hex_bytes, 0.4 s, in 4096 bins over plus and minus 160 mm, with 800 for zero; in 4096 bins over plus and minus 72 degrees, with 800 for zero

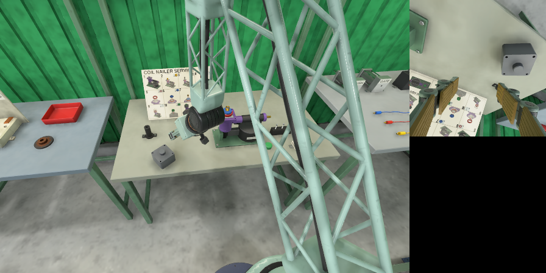R -104 644 627, -32 77 55, -85 1 -52, 88. Camera 815, 0 73 68, 100 0 0

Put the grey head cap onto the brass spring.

93FBE5A0C77280774C5B3
